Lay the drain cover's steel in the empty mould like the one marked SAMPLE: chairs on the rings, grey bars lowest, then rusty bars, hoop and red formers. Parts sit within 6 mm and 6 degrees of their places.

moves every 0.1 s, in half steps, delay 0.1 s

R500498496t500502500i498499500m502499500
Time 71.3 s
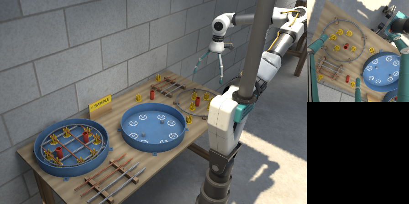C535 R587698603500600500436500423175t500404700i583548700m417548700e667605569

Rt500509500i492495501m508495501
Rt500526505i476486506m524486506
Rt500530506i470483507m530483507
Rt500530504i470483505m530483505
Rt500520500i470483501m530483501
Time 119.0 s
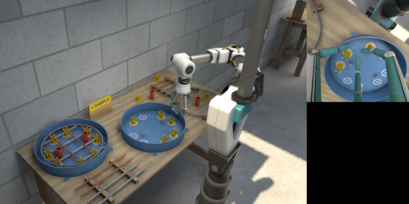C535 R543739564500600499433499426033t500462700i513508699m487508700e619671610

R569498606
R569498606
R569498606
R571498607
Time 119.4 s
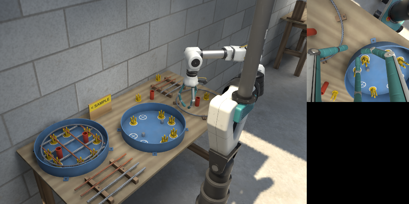C535 R556739584500600499433499426033t500462700i513508699m487508700e641667606

R569498606
R569496606
R569496606
R571498607
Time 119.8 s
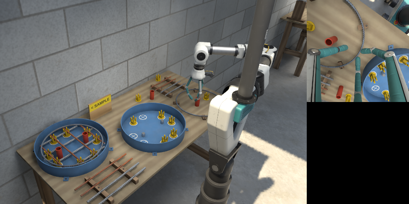C535 R568739603500600499433499426033t500462700i513508699m487508700e656664599

R571500607502500500500
R569504606
R569510606
R567526602
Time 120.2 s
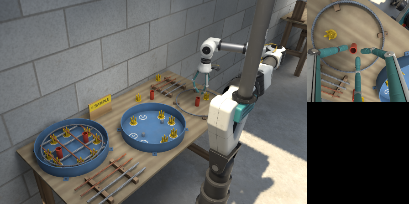C535 R580739623500600499433499426033t500462700i513508699m487508700e664662594

R560542594
R546558568
R529564541
R513548515
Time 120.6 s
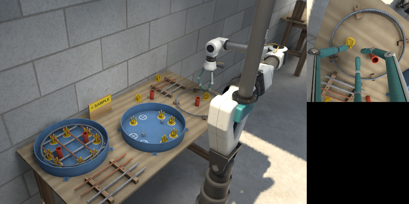C535 R591746640500600499433499426033t500462700i513508699m487508700e666661593

hold
hold
hold
hold
